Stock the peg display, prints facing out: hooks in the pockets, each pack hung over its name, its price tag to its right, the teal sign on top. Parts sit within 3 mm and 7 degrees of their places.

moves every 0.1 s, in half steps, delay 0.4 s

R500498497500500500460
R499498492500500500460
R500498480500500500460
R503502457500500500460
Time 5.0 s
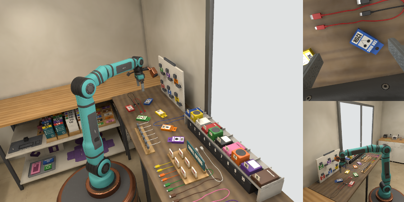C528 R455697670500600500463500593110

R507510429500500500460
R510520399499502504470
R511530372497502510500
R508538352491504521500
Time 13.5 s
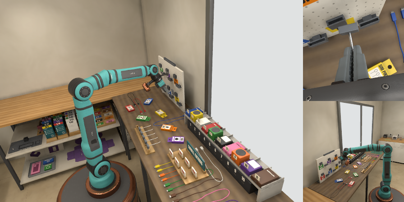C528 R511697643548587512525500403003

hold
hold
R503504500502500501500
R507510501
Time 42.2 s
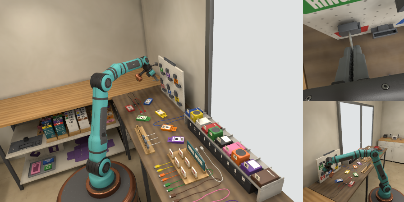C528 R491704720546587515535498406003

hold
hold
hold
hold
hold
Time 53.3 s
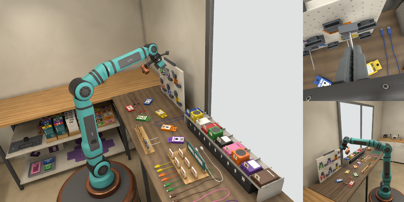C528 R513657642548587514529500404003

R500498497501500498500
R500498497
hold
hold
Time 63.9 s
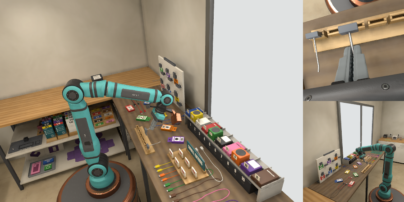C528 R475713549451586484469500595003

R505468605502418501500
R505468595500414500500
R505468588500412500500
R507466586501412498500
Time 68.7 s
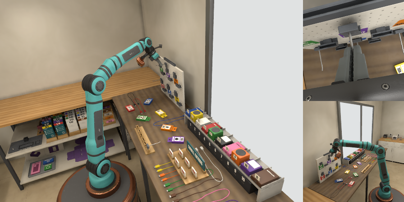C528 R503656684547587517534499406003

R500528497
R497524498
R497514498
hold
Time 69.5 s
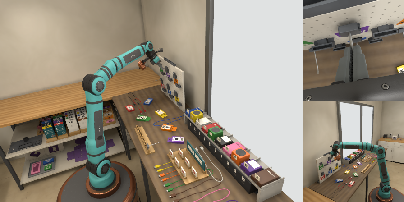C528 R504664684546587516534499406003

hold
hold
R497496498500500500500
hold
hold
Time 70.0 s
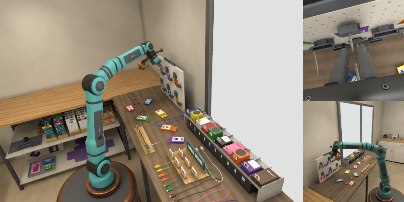C528 R504664684546587516534500406017

hold
R494486495500498500503
R489476491
R481464482
R478462470498500499500
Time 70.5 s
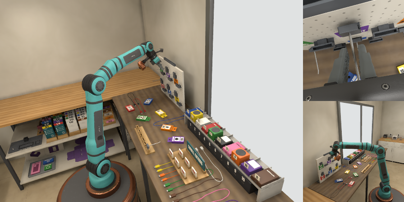C528 R504664684546587516534500406017

R478474440498506499500
R481490410500514500500
R486512375501530498500
R488526352501546498500
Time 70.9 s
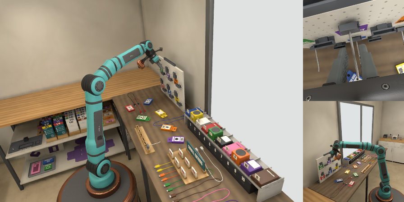C528 R502661683546587517535500406020

R489538345500564500500
R488542346500578500500
R487546353500586500500
R486546358498590499500
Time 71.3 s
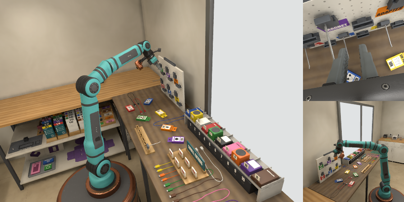C528 R499660669548587512526499403020

R484546361498590499500
R483546363498590499500
R481548364498590499500
R480548366500590500500
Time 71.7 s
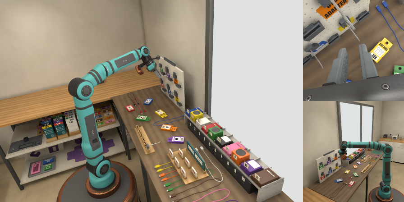C528 R498667645549587492485500401020

R479548367500592500500
R478550369499592502500
R476550370497592500500
R477550373497590500500
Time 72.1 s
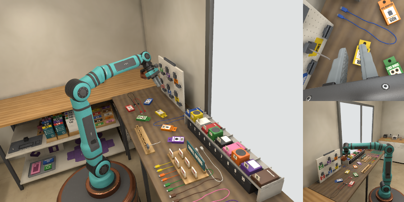C528 R495675624540587470440500420020

R474550374497590500500
R474550376500590500500
R474552376499590502500
R475552379500590500500
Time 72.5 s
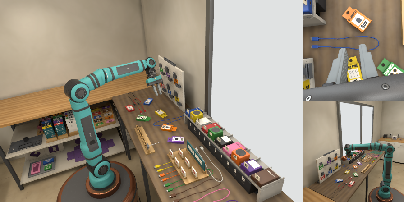C528 R492684603520587454409500459020

R475552379497590500500
R475550382497590500500
R475550382497590500500
R477550383499588502500
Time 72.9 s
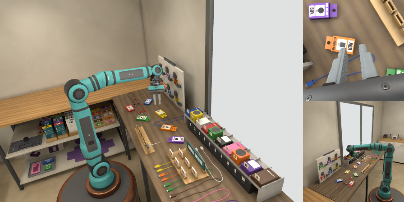C528 R488692584496586450400500507020

R479552380500588500500
R480552378500586500500
R482554370500580500500
R484552364500570500500
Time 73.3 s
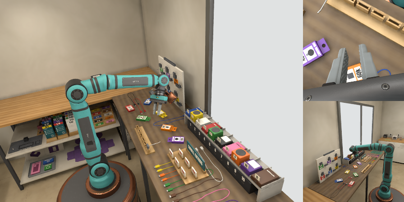C528 R484701565472586457416500554020

R486548368500552500500
R491542381498534499500
R493532408498518499500
R496522436
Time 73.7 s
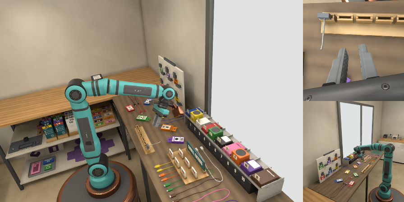C528 R481709545455586475450499587020

R498512463
hold
hold
hold
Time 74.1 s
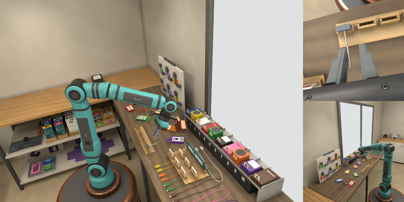C528 R479716527451586485469499595020

hold
hold
hold
R498498503
R498498506
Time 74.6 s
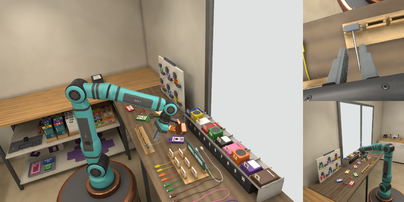C528 R479718524451586484469500595020

hold
hold
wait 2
R494506498
R491518498499502502500
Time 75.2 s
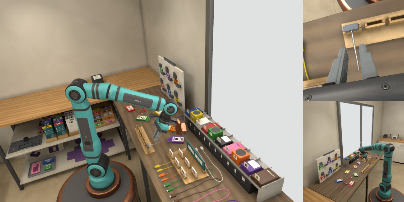C528 R479718524452586484469500595020

R485536496
R482548497
R484548495
R485540496
R491524498
hold
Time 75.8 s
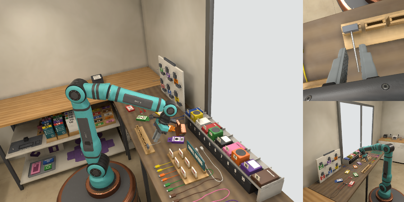C528 R478720524451586484469500595020

hold
hold
hold
R497498500500500500480
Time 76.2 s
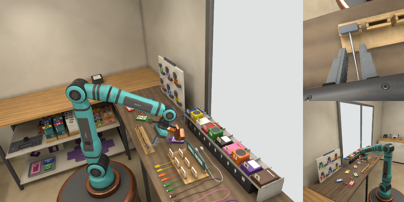C528 R476727523451585484470500595020

hold
hold
hold
hold
hold
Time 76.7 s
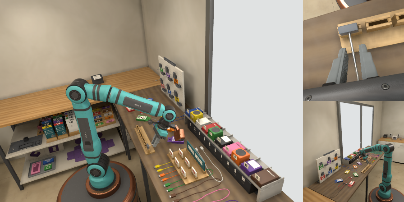C528 R476728523451586484469500595014

R500486500
R500472500
R499450502
R498436503
R497428510
R497428523500498500500
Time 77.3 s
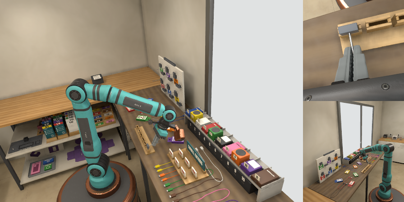C528 R476727523450585484469500595003

R497418546500492500500
R500406568500486500500
R501392590500474500500
R505384605500464500500
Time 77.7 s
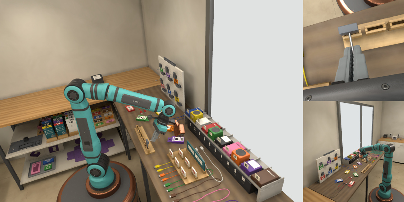C528 R476718524451586484469500595003

R505384615502448501500
R507388622502436501500
R509394626502426501500
R511398630500418500500
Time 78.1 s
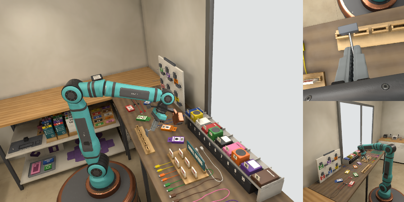C528 R477703535453586479461500592003

R512404631500414500500
R513410637502412501500
R515416641502412501500
R517420645502412501500
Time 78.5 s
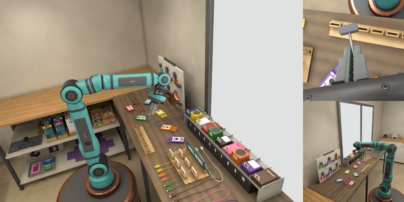C528 R478685554463586465431500573003

R517424647500412500500
R516428652500412500500
R517434655500412500500
R516440659502412501500
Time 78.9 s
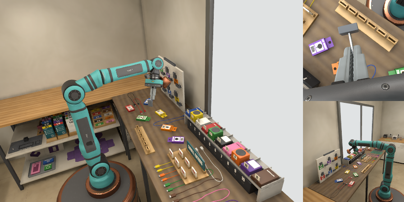C528 R481671576483586451405500532003

R516446662502410501500
R517450665503410500500
R516456669503410500500
R515460671501410498500
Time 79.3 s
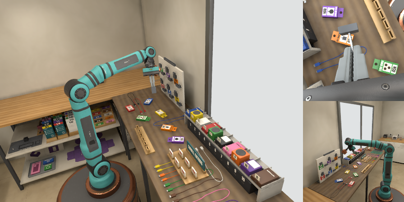C528 R484660600508586449401500484003

R513466672500410500500
R511472675500410500500
R510478677502410501500
R507484677502410501500
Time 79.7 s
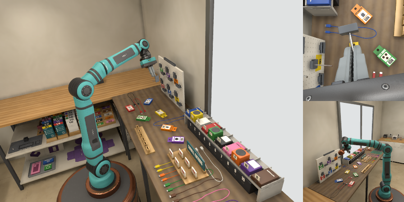C528 R487652626530586460420500440003

R504490678503410500500
R504494678501412498500
R501502678501418498500
R500508680501426498500
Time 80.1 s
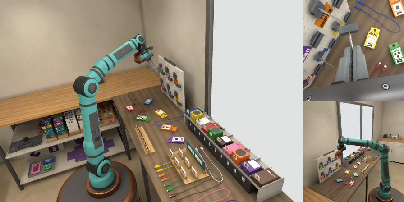C528 R488648654545587478458499409003

R500518677503438500500
R499524671503448500500
R498532653502464501500
R501536630500476500500
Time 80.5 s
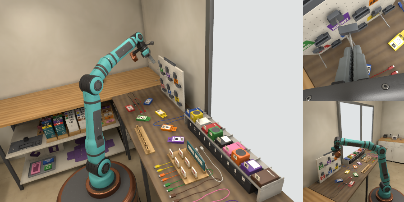C528 R489647682550587501504499400003

R505532592
R507526559501492498500
R506514528
hold
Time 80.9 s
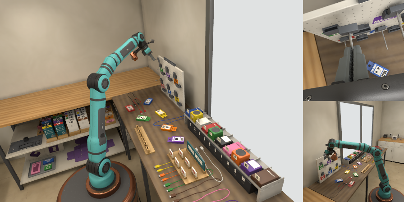C528 R488651709547587515530499405003

hold
hold
hold
hold
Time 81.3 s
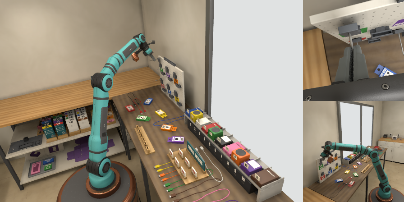C528 R489656719547587517535499406003

hold
R499496494
R501496493
hold
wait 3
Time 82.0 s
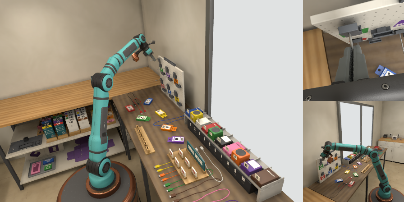C528 R490656720547587517535499406003

R503500500500502500500
R506506502500502503500
R508516503
R504524501
R501528498
R498528496
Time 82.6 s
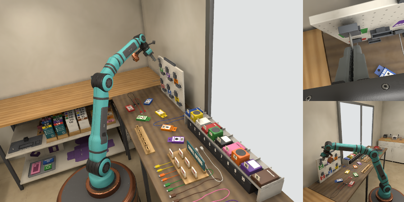C528 R490656719547587517535500406003

R498526496
R498522496
R500514497
hold
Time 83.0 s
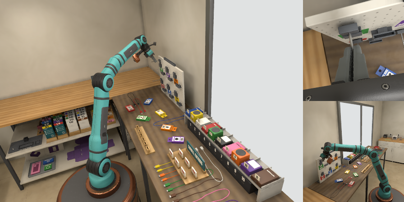C528 R491660720546587517534500406003

hold
hold
hold
R497496498500500500514
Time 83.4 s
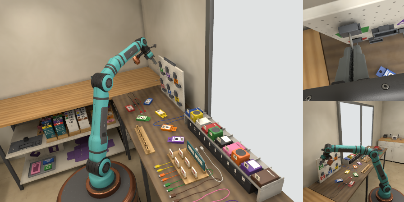C528 R491664720546587517534500406003

hold
hold
hold
hold
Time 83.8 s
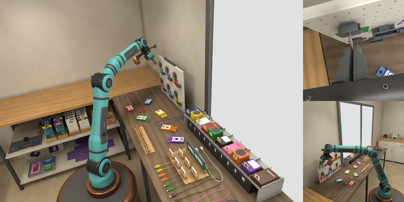C528 R491664720546587517534500406003

hold
R495488494500500500540
R491480493500500500540
R485472491500500500540
R481474488500500500524
R472494481500502500500
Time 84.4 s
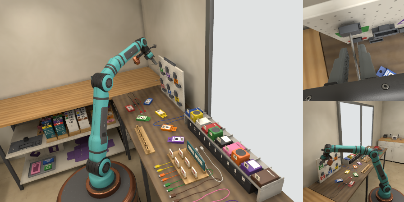C528 R491664720546587517534500406017

R462516471500506500500
R446544458500514500500
R433564446500526500500
R420582433499544502500
